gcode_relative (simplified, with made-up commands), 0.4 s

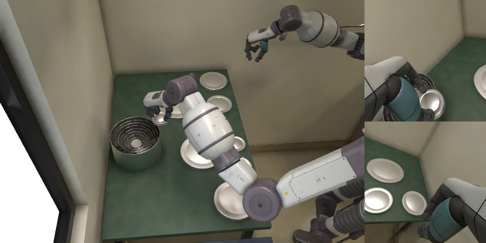R 602 -333 213, 1 0 -100, 100 0 1, 4, tips 21 41 153, 24 75 155, 8 54 93. L 838 185 192, 2 -14 -99, -99 -10 0, 23, tips 21 -29 153, 22 -90 154, 9 -55 80. Base. Camera 358 992 1141, 29 -62 -72, -90 -43 0

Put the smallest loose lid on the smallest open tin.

T1 G91 G1 X0.0 Y0.0 Z0.0 A0.0 B0.0 C0.0 S4.2
T2 G91 G1 X55.8 Y60.0 Z3.3 A0.0 B0.0 C9.5 S8.4
T2 M100 (middle) 0.0 -1.0 -1.2
